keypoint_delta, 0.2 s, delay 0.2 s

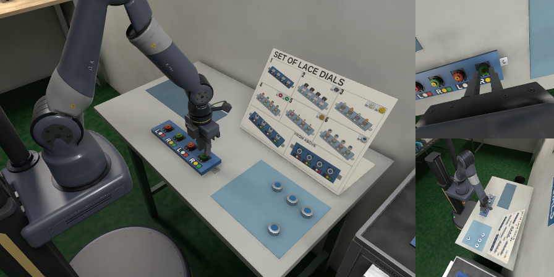R -53 654 704, 0 100 1, 65 1 -76, 23. Base. Camera 710, -4 65 76, 100 6 0

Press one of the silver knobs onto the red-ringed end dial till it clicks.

R567487460487499515512499486 B500500500
